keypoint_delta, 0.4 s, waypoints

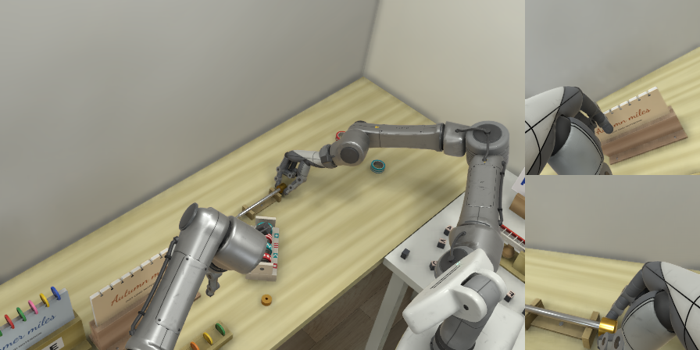R 144 1292 1205, -43 83 -35, -65 -2 76, 7, tips 16 33 134, 17 66 136, 7 48 73, -11 44 64. L -62 1050 722, 0 100 0, 83 0 -56, 43, tips 12 -10 134, 16 -92 135, 6 -47 80, -11 -44 72. Base. Camera 1321, 5 72 69, 100 -7 0

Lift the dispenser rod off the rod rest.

R509500490478500525488495514t505540481i509457476m500500496r500502497 L528519514469503495489496501t500497500i500507500m500500500r500500500 B500500500
